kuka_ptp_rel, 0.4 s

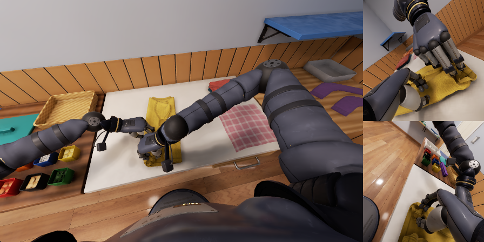R joints 90 22 -108 128 53 -45 44, 323 68 847, 0 1 -100, 23 97 1, 22, tips 15 28 125, 23 66 125, 6 66 125, -10 40 66, -21 39 60. L joints 64 55 -85 111 112 -38 -52, 432 85 826, 0 -29 -96, -8 95 -29, 13, tips 15 -33 124, 23 -61 125, 6 -61 125, -10 -40 66, -22 -39 59. Torso joints 630. Base. Head -11 53. Camera 122 -14 1332, 59 -12 -80, -20 -98 0

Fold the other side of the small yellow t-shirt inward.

R: PTP_REL {A1 0.05, A2 -0.51, A3 -0.32, A4 -0.63, A5 0.68, A6 0.75, A7 -1.36}
L: PTP_REL {A1 -0.52, A2 -0.07, A3 0.04, A4 -0.30, A5 0.04, A6 0.15, A7 -0.56}
L: GRIP(13.5)
